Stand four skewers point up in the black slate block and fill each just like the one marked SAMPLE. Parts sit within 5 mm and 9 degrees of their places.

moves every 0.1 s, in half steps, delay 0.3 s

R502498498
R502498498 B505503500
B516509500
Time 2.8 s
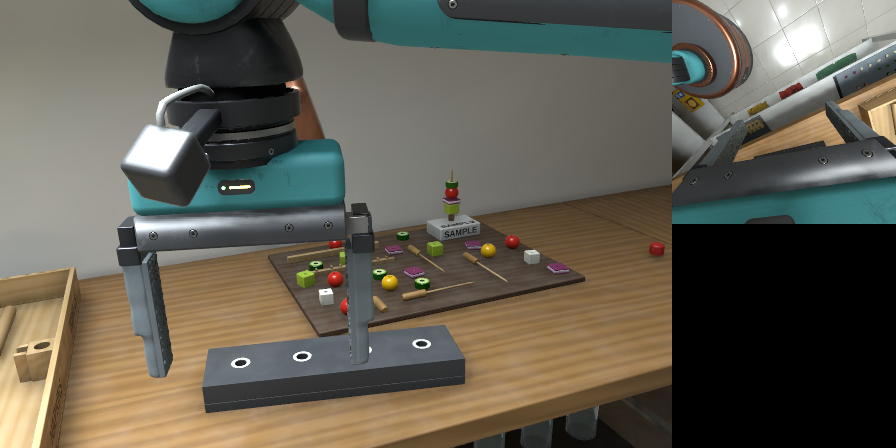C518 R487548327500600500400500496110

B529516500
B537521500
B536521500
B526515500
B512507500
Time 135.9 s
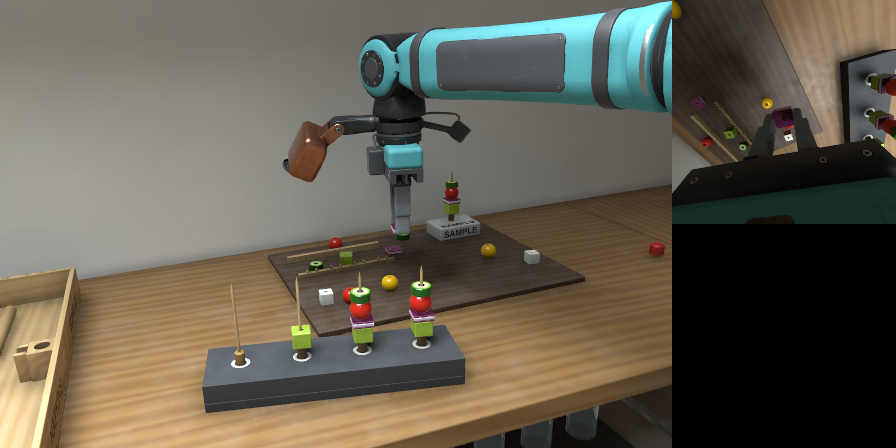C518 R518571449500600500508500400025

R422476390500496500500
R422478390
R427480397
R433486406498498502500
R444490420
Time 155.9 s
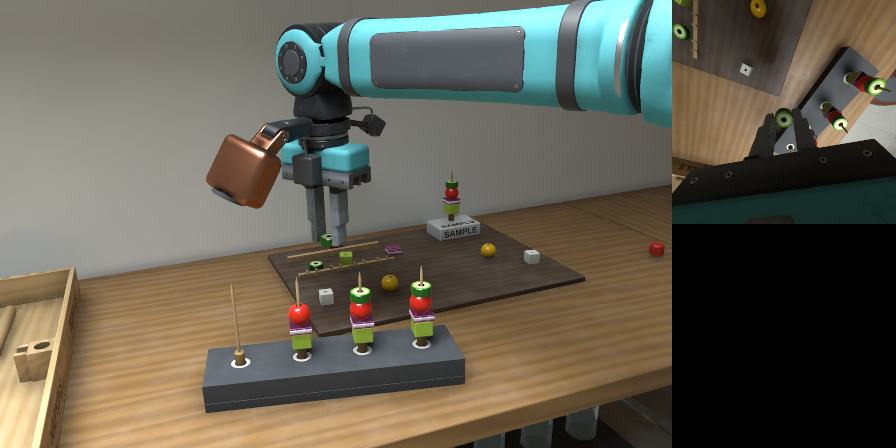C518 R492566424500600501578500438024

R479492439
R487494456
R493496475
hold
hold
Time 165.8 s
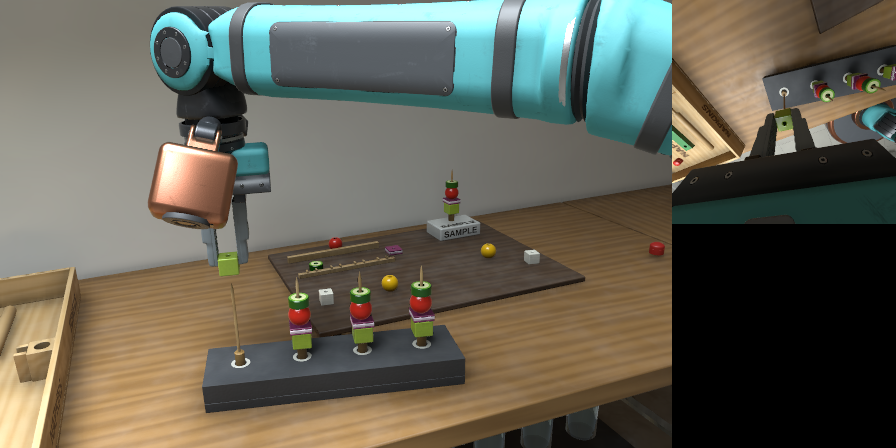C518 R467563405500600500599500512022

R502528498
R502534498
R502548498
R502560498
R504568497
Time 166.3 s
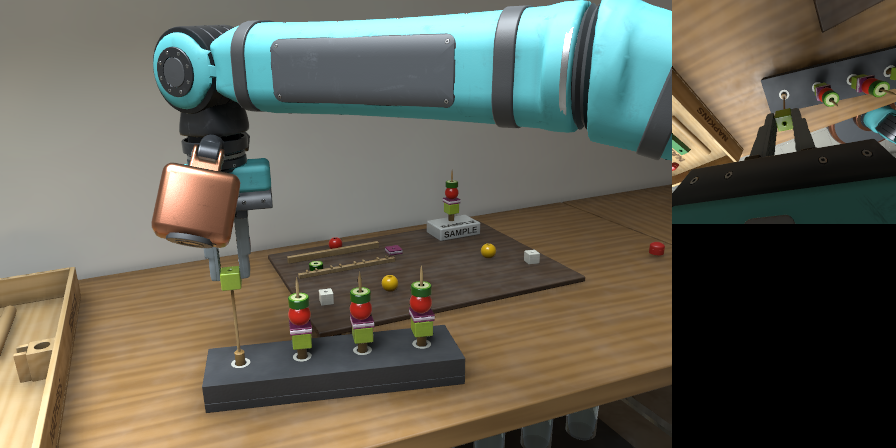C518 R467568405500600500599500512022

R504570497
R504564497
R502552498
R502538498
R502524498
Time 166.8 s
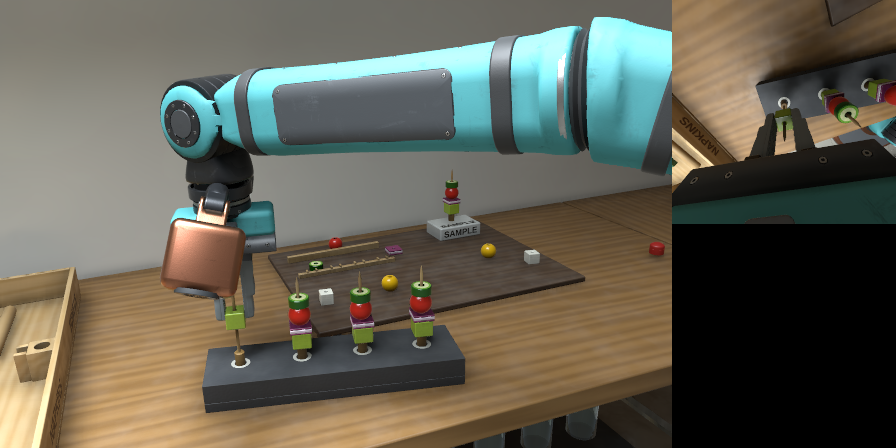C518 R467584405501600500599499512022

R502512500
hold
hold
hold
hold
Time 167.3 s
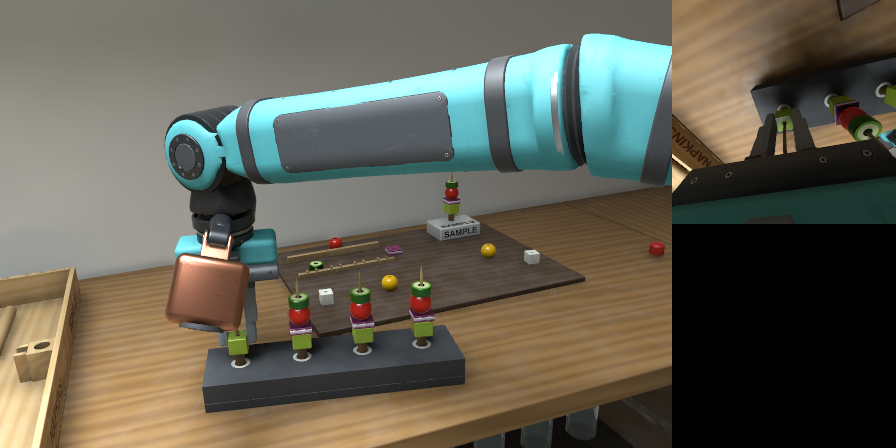C518 R467588405500600500599500512022

R502496498500500502514
hold
hold
hold
hold
hold
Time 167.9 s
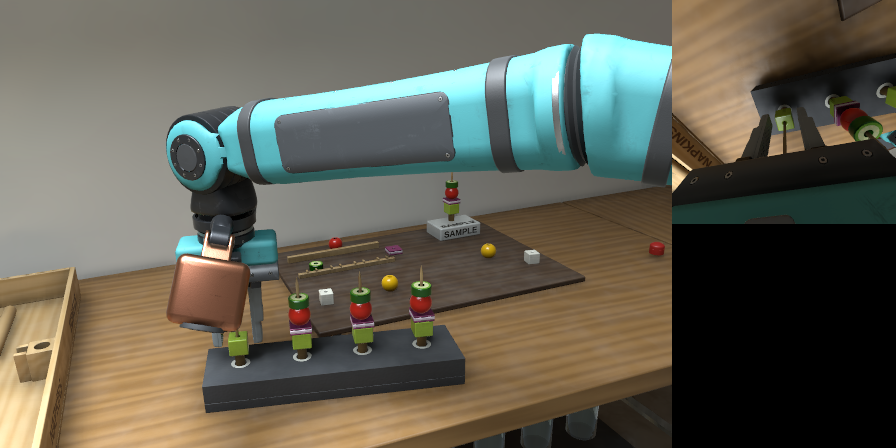C518 R467588405500600500599500512036

R504476501
R508454507500504500500
R520438527500516500500
R533436550500530500500
R547448578500540500500
R557462596500546500500
R564476611500548500500
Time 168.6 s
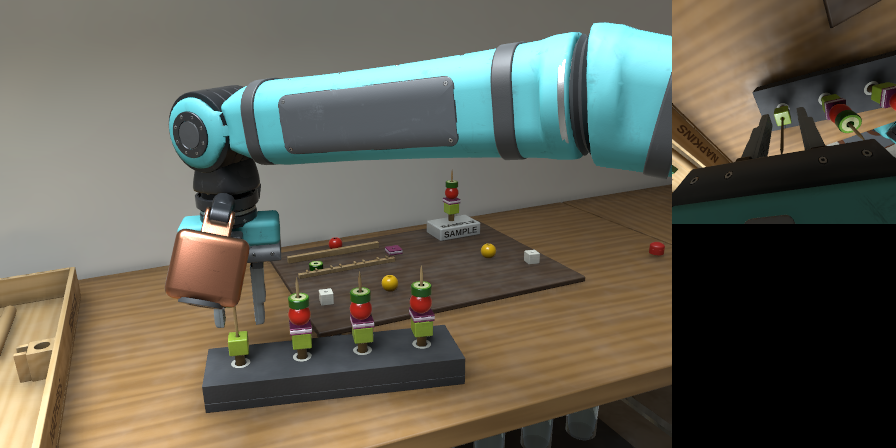C518 R470579410500600500600500502036

R570486618502548500500
R572494622502548500500
R572500622502546500500
R572506622502546500500
R573510624502546500503
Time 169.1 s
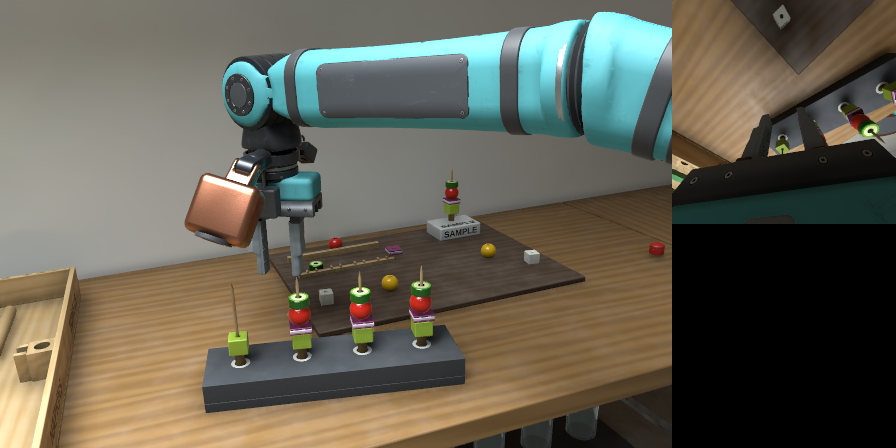C518 R483575434500600499595500468036

R573512624502546500500
R573514624502546500500
R570518622502544500500
R572518622502544500500
R572522622500546500500
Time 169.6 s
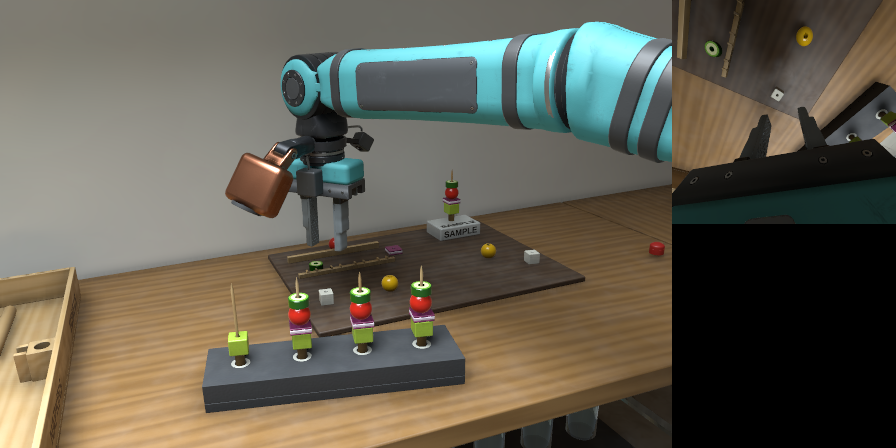C518 R497578458500600500581500441039

R572524622500546500500
R570528620502548498500
R569530616502548498500
R563532605502544500500
R554532591502542500500
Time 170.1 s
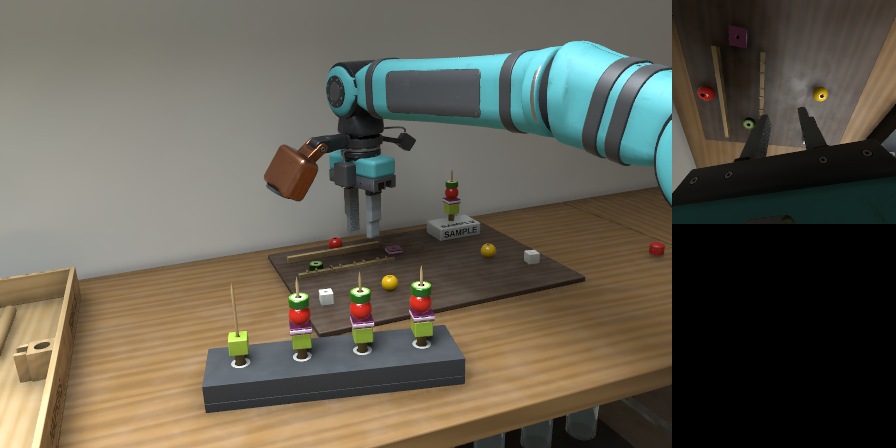C518 R512584486500600499554499416039

R543528571502536500500
R531526553502528500500
R521524532502518500500
R514522519502510500500
R510514508
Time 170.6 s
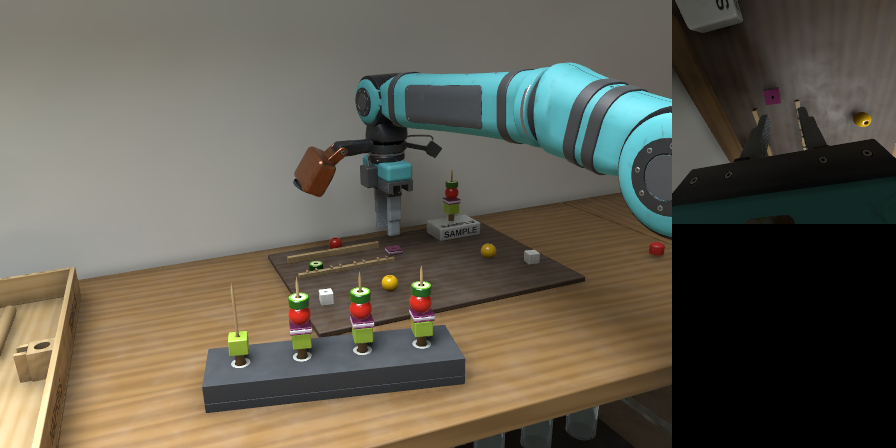C518 R522590503500600500529500404039

R507504503500502500500
hold
hold
hold
R502510498
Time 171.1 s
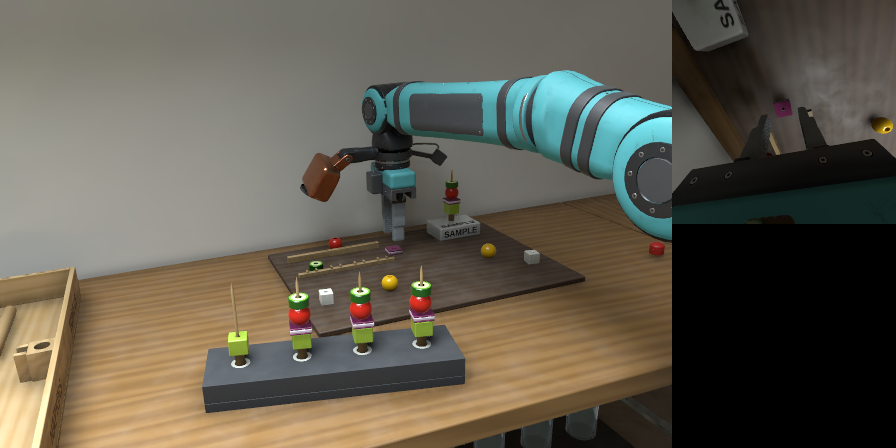C518 R523593505500600500526500403039

R502524498
R502534498
R502534500
R502524498
R502516498
R502506500
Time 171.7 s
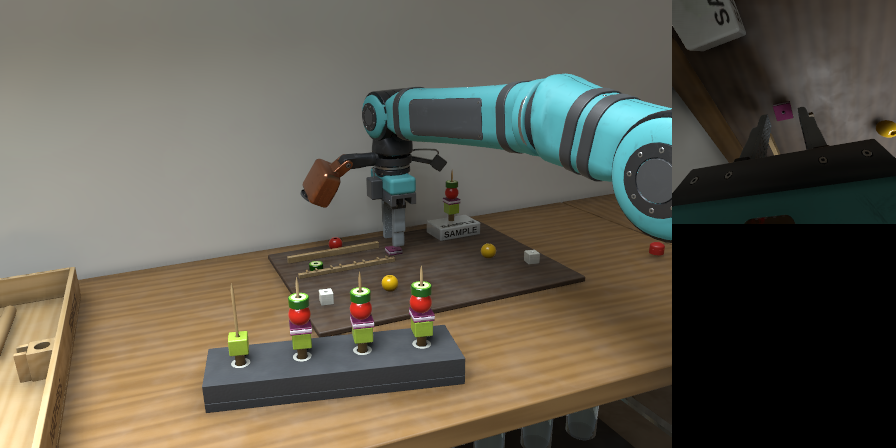C518 R523598505500600500526500403039

R502502500
hold
R502498498500500500484
hold
hold
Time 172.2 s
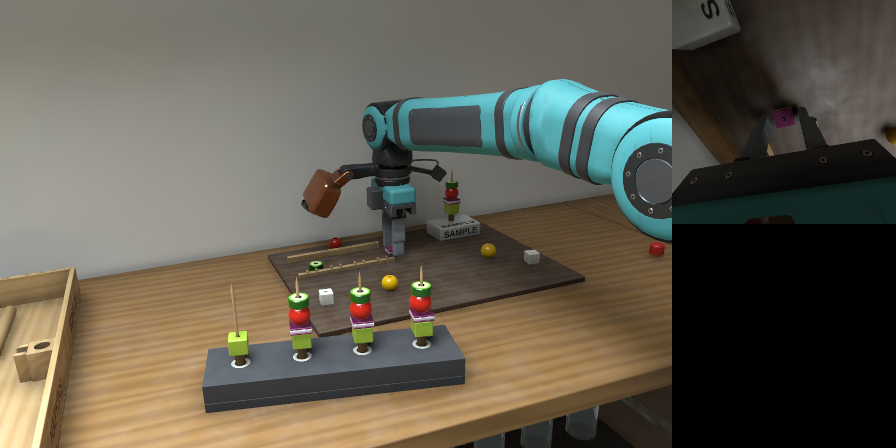C518 R523601505500600500526500403039

hold
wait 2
R501474494500498500500
R498452488500494500500
R488434470500482502500
R476430452500470502500
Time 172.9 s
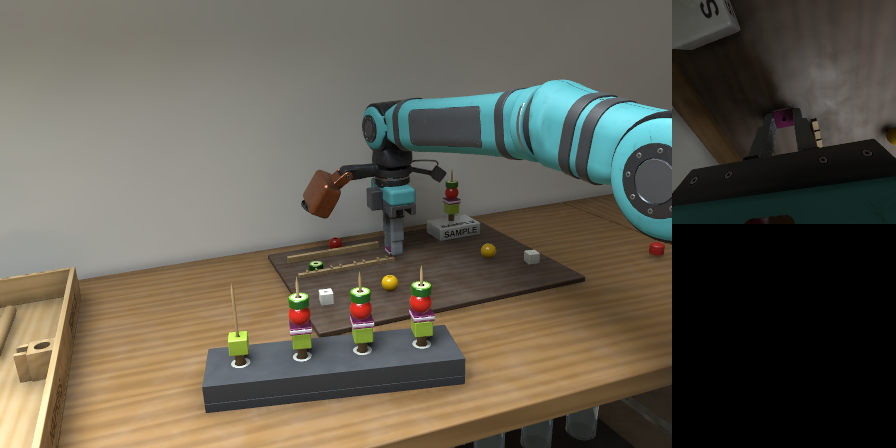C518 R523599504500600500527499404025

R463434430500460500500
R454440416500454500500
R449444402500450500500
R445448395500450500500
R442452389500450500500
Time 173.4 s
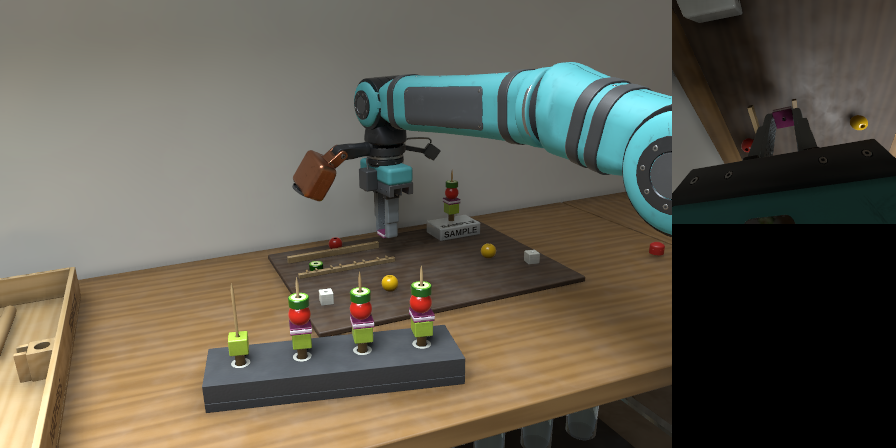C518 R517587495500600500546500411025

R439456386500450500500
R439458382498450500500
R438460380498450500500
R435462377498450500500
R435464377500450500500
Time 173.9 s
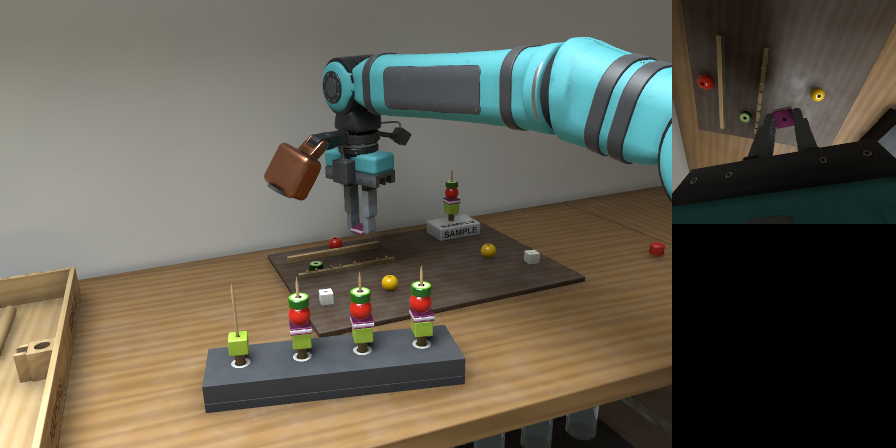C518 R505578472500600501575500434025

R433464373500450502500
R433466373498452500500
R433466373498452500500
R433470373498452500500
R432472371498454500500
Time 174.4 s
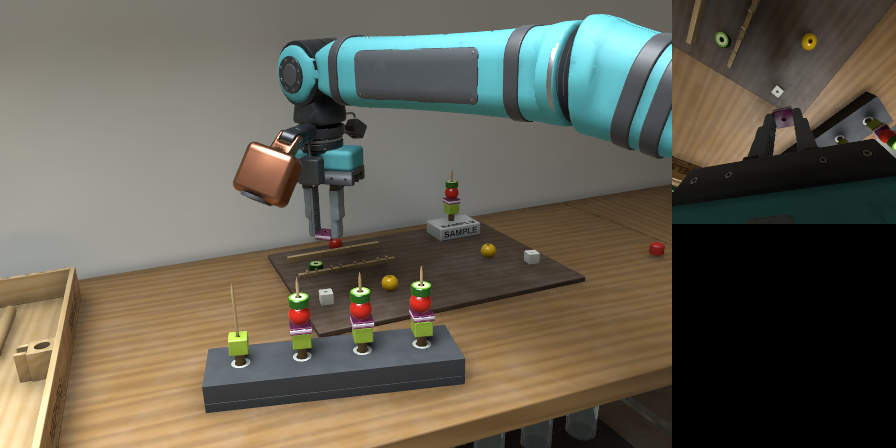C518 R491571447500600501594500465025

R432474371498454500500
R436478379498458500500
R442482389498464502500
R452486406500472502500
R461490422500482500500
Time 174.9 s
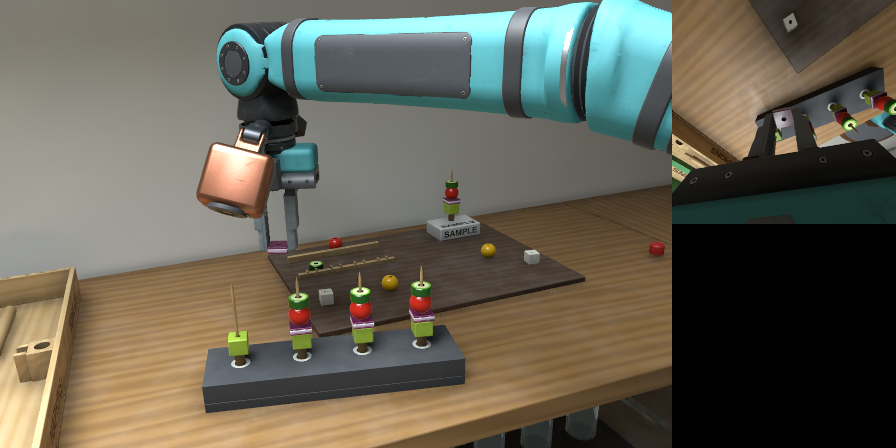C518 R475565418501600500600499501025

R471494441500490500500
R479496459
R489496476
hold
hold
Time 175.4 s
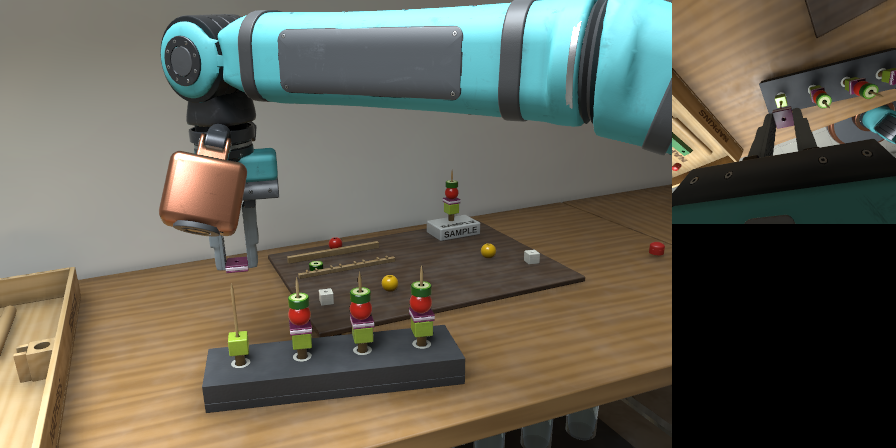C518 R468564405500600501599500511025

hold
R502506498
R502514498
R502522498
R502524498
R502530498
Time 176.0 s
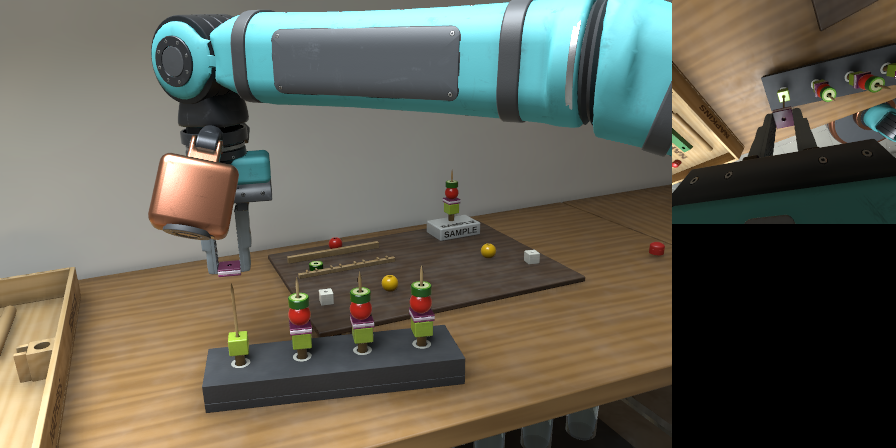C518 R467565404500600500599500511025

R502536498
R502550498
R504562497
R504562497
R504556499
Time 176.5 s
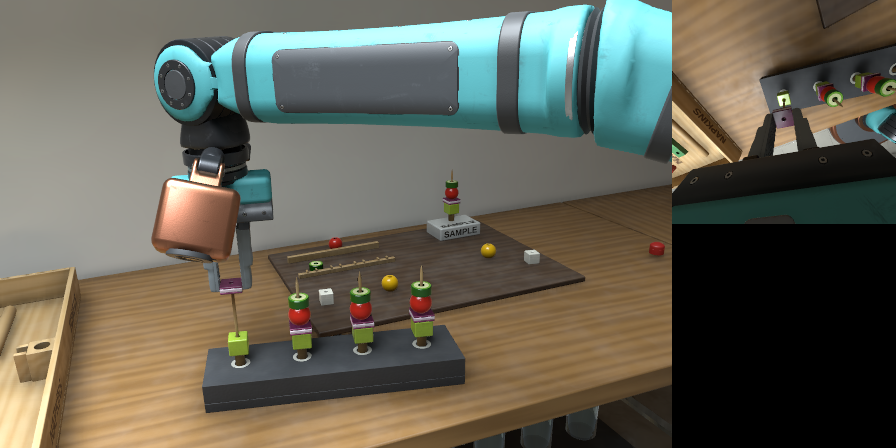C518 R467572404500600500599500511025

R502540500
R502526500
R502514498
hold
hold
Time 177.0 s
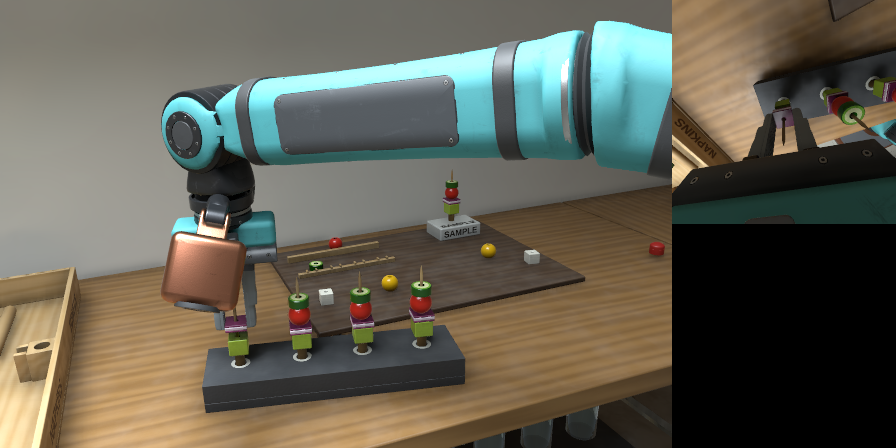C518 R467583404500600500599500511025

hold
R502496498500500500514
hold
hold
hold
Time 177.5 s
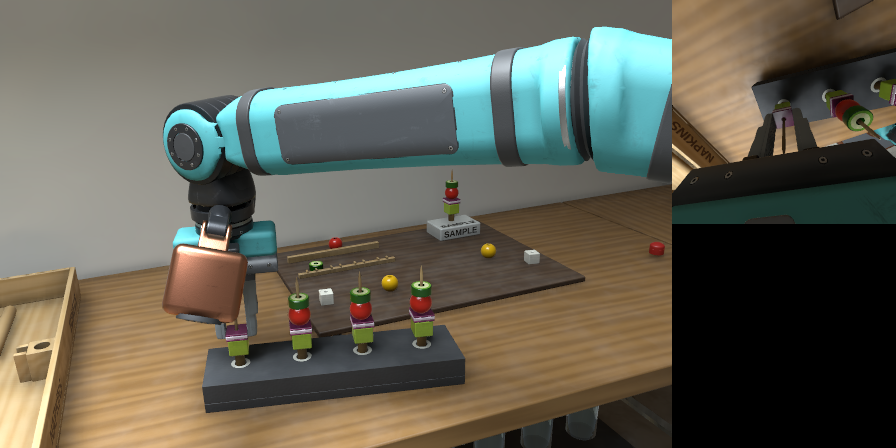C518 R467585404500600500599500511037

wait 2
R506478507
R508462521
R517456554502498502500
R524466585504498501500
R532478614506496501500
R537488627509496502500
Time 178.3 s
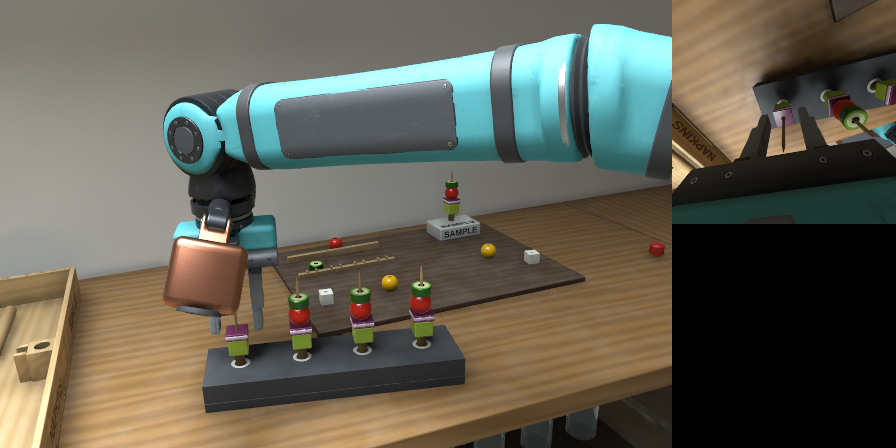C518 R468581406500600500599500511039

R538494633509496502500
R540498635509498502500
R539502637508498500500
R539504637510498500500
R539508637510498500500
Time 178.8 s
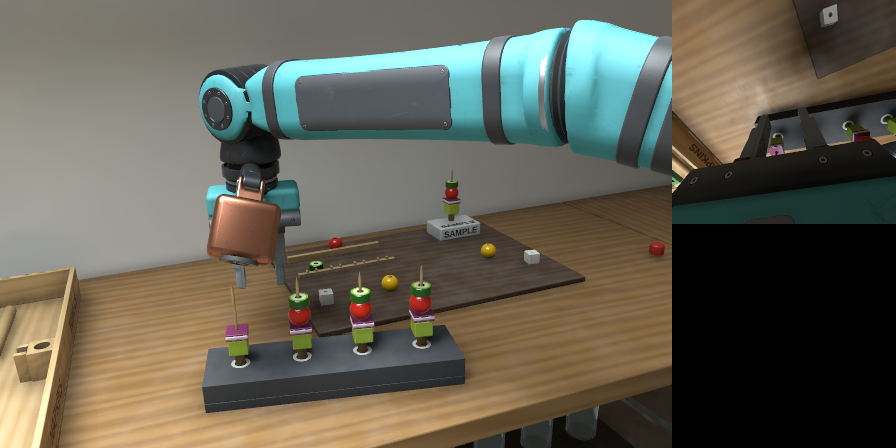C518 R474578430499600504599501514039

R539508637511496502500
R541512637509496502500
R541512637509496502500
R539514637510498500500
R538516635510498500500
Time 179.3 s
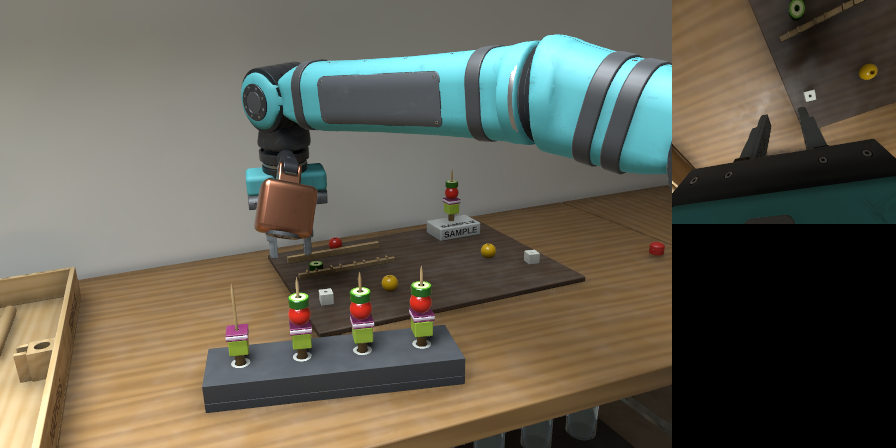C518 R482580459498600510599501516039

R538518635510498500500
R538520633509496502500
R534522626509496502500
R532526614509498502500
R527528592508498500500
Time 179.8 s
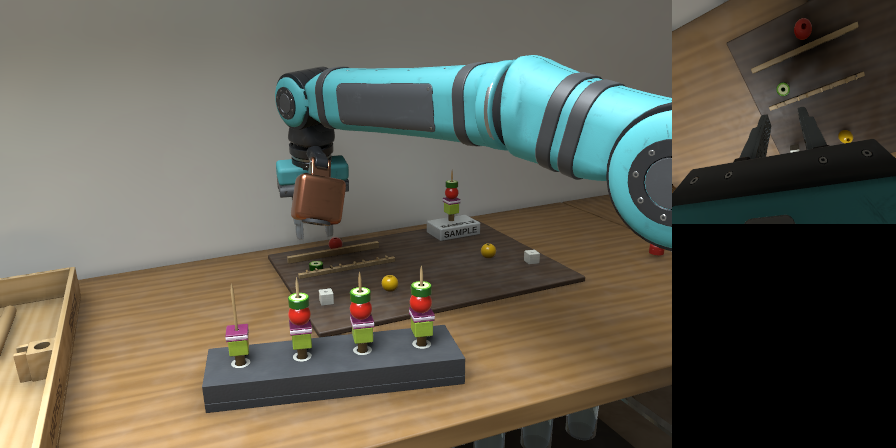C518 R489584488497599515598500518039

R521528573
R517524550
R510522531
hold
hold
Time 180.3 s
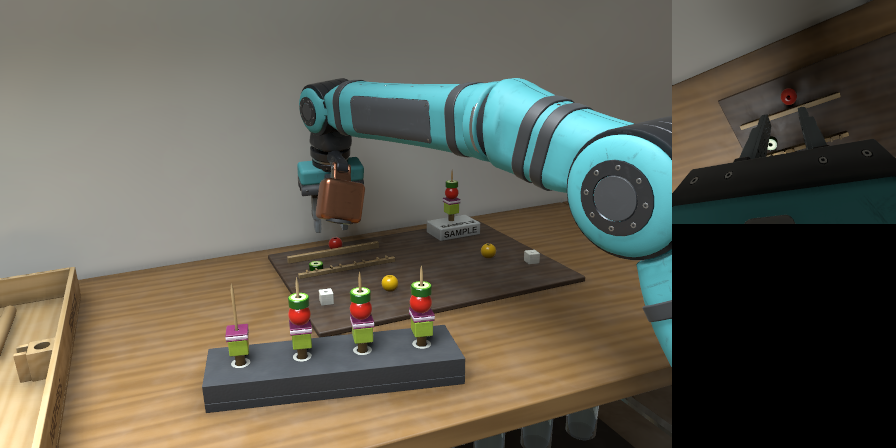C518 R495590510496598519598500520039

hold
hold
R502510500
R502522500
R502530500
R502530498
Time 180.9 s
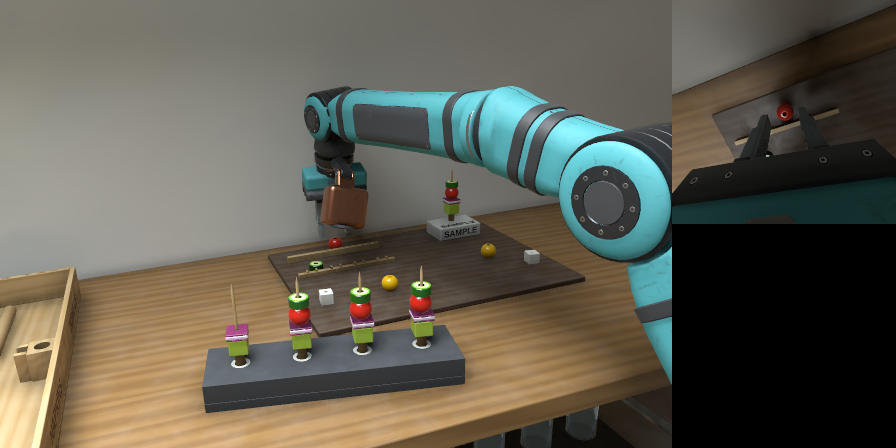C518 R496593512496598520598500520039

R504522497
R504514497
R502506498
R502502498
hold
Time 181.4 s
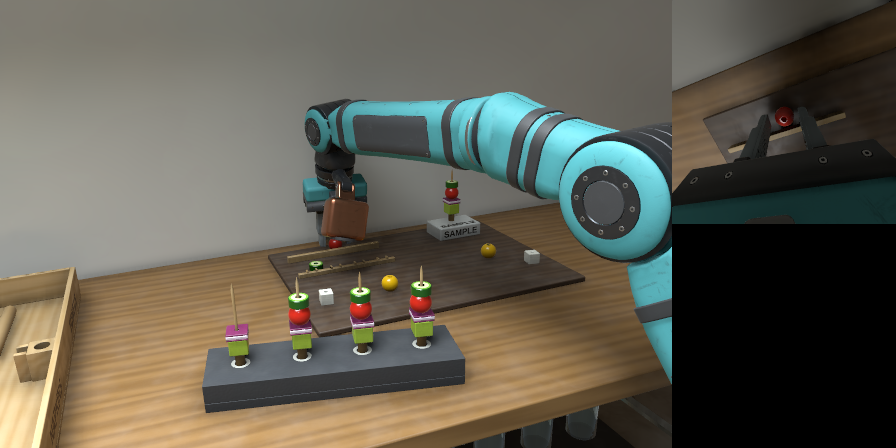C518 R496599512496598520598500520039

R502498498500500500497
R502496498500500500496
hold
R502496498500500500497
hold
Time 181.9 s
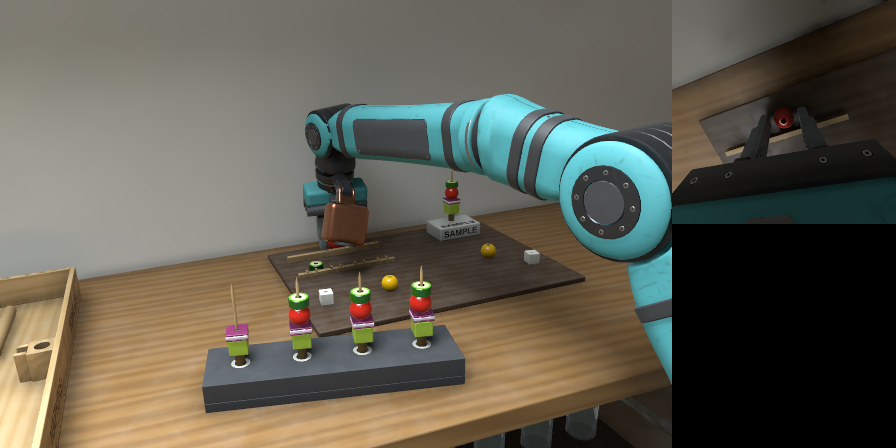C518 R496600512496598520598500520035

R502496500500500500497
hold
R502496500502500500497
hold
R502498498500500502497
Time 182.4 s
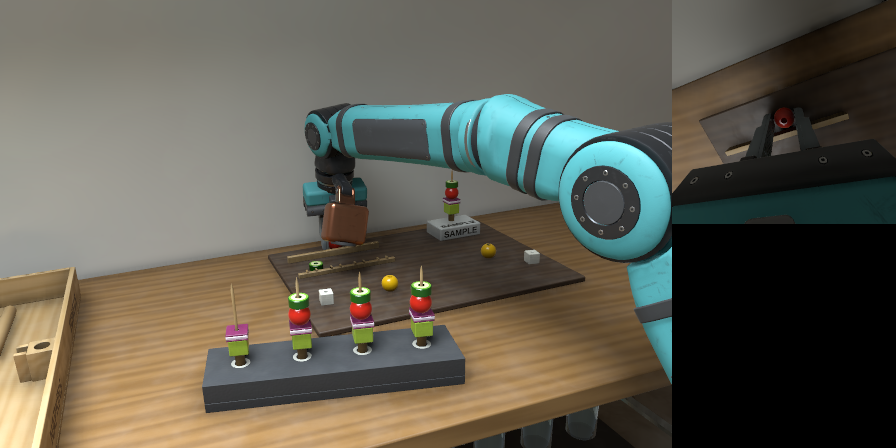C518 R496600512496598520598500520029

hold
hold
R504498497500500500500
hold
hold
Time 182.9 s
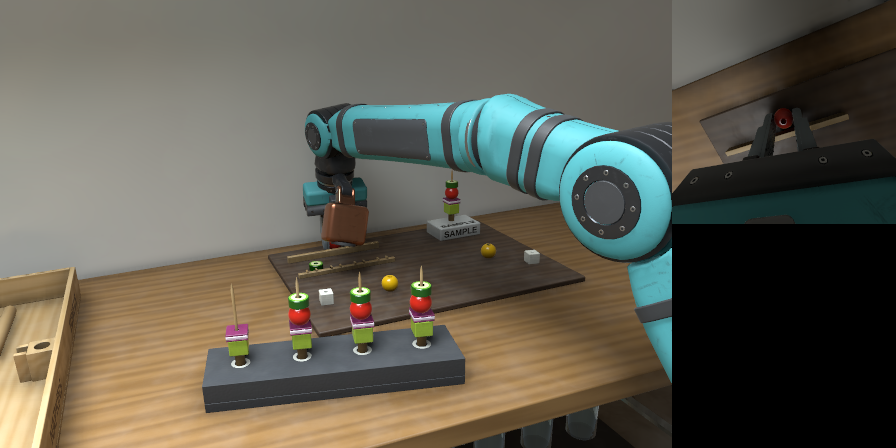C518 R496600512495598520598500520025

R500478490
R495458477
R487440448
R480434416500502500500
R473436391500504500500
R470440377
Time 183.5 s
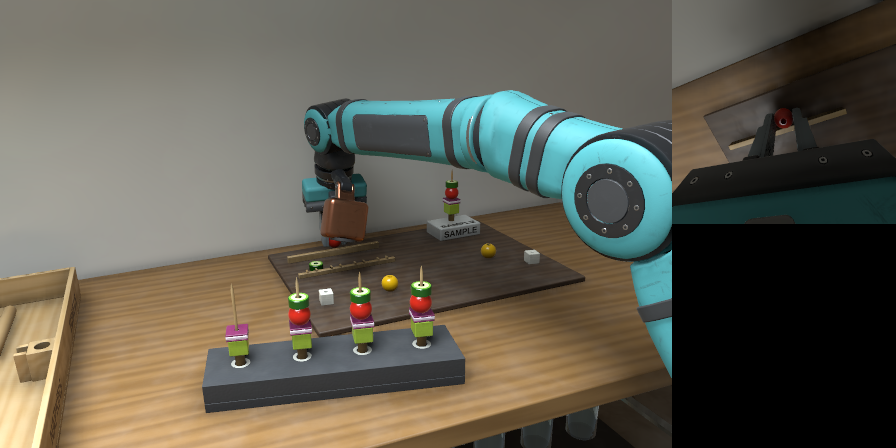C518 R494594507496598520598500520025

R469444370500504500500
R468448366500504500500
R467450364500504500500
R465450364
R467452364498504500500
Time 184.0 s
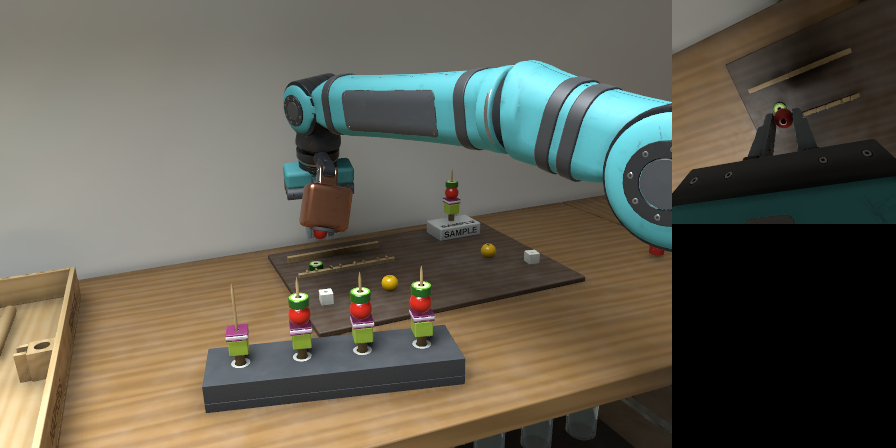C518 R488582481497598521598500517025

R467454364
R467456364498504500500
R465458362
R465460362500502500500
R467460362500502500500
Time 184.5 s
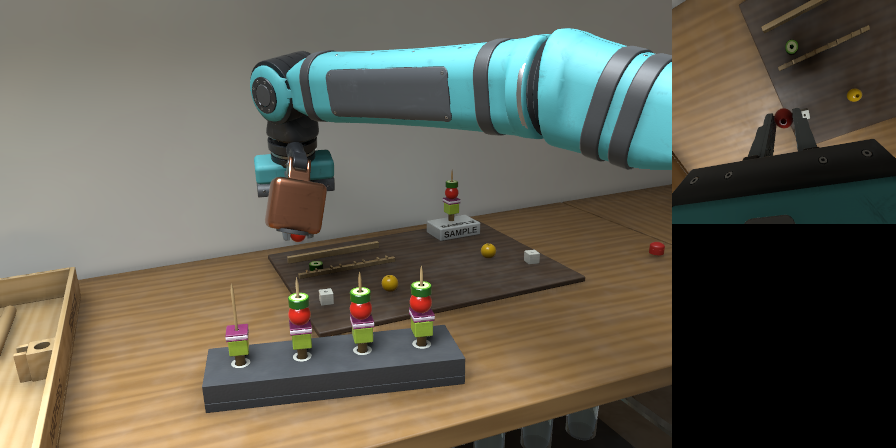C518 R481574456497598521599500515025

R467462362500504500500
R467466362
R466472368
R469476380498502502500
R474482397
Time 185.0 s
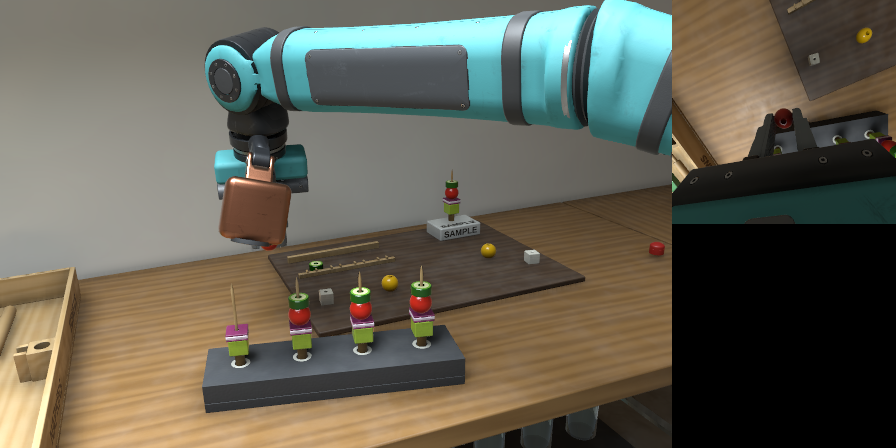C518 R474567428498598521599499512025

R482486416
R487492437
R491494455
hold
R499496486
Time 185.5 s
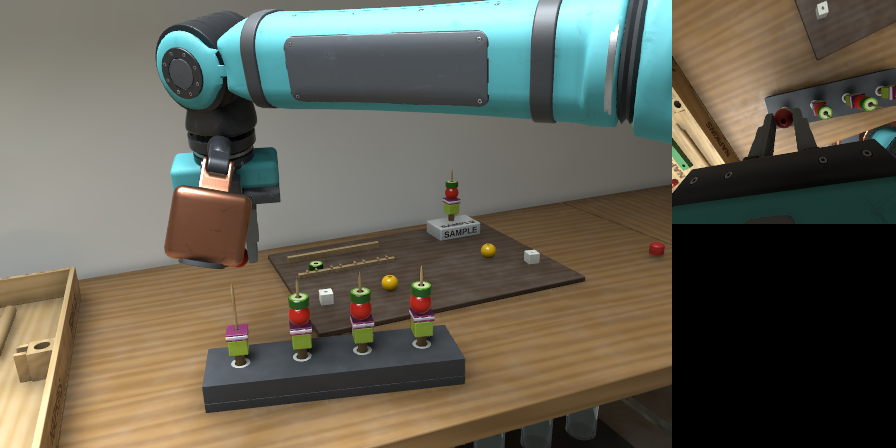C518 R468563407498598521599500511025

hold
hold
hold
R502504498
R502514498
R502522500
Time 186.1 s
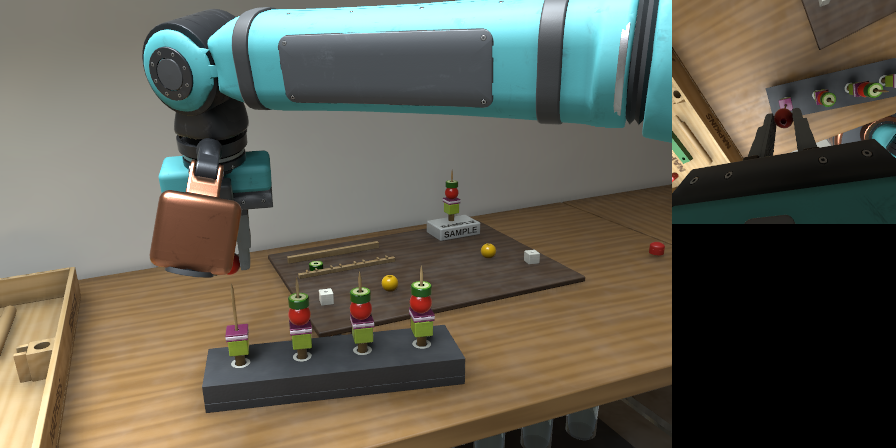C518 R467563404497598521599500512025

R502524500
R502528500
R502532498
R502542498
R504552497
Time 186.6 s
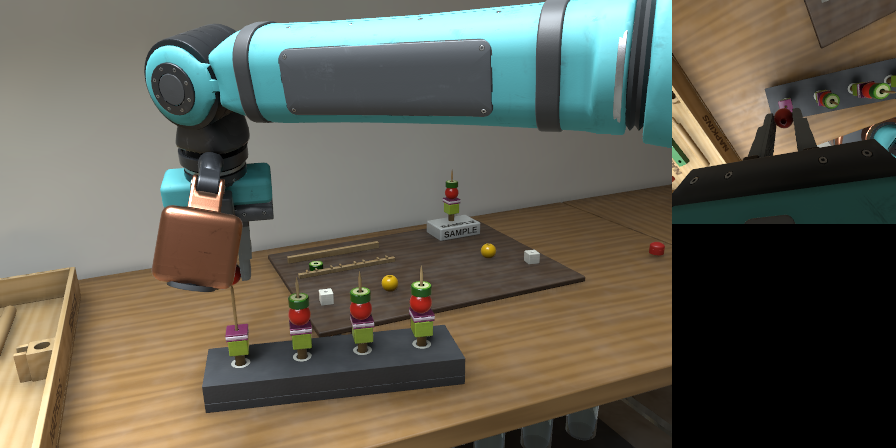C518 R467568404497598520599500512025

R504554497
R502548498
R502536498
R502524498
hold
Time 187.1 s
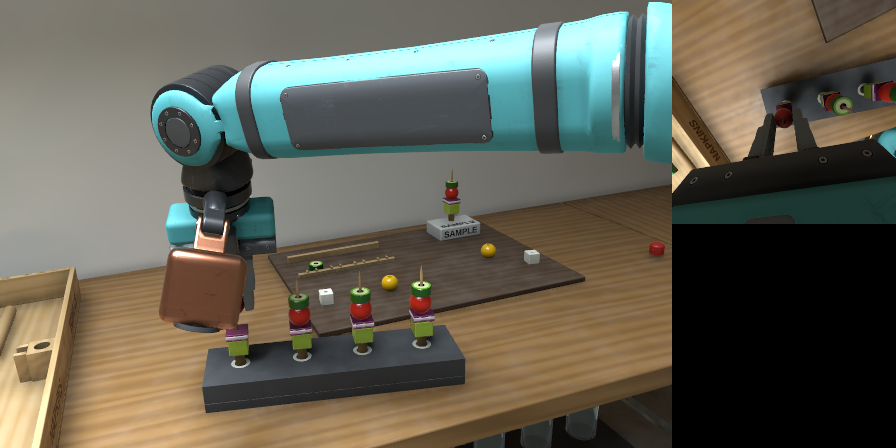C518 R467578404497598521599500512025

hold
hold
hold
R502498498500500500515
hold
hold
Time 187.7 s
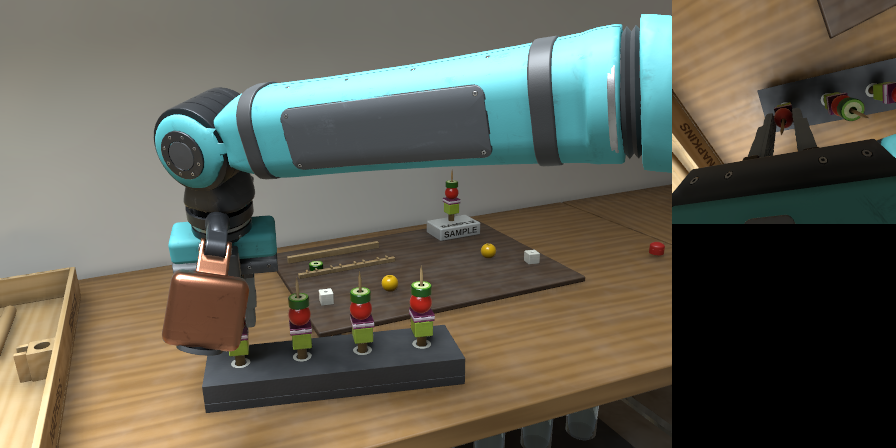C518 R467582404497598520599500512025

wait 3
R506478507
R508460521
R515456554498500498500
R522468587494500499500
R528486617492500500500
